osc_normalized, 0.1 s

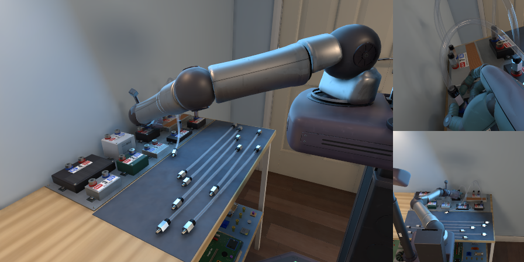R 772 -95 60, 76 -27 -59, -35 -94 -2, 10, tips 23 30 106, 18 64 108, 7 45 63, -10 44 55, -22 42 51. Base. Camera 86 650 451, 46 -79 -40, -87 -49 -3

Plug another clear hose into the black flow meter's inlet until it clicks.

[0.007, -0.003, 0.035, 0.033, 0.081, 0.000, 0.68, -0.006, 0.013, -0.007, 0.000, 0.000, 0.000, 0.000, -0.006, 0.013, 0.000, -0.006, 0.013, 0.000, -0.006, 0.012, 0.000, 0.000, 0.000]
